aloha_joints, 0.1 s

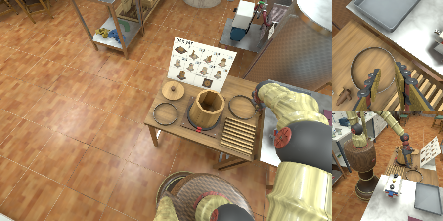R joints -6 -8 82 58 -33 30 -110, 671 -5 967, 39 -23 -89, -60 -79 -6, 30. Torso joints 289. Base. Camera 30 225 1759, 37 23 -90, 53 -85 0
[-0.105, -0.138, 1.433, 1.007, -0.568, 0.516, -1.918, 0.23, 0.289, 0.000, 0.000, 0.000]

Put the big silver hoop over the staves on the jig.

[-0.070, -0.066, 1.498, 0.938, -0.752, 0.409, -1.927, 0.23, 0.289, 0.000, 0.000, 0.000]
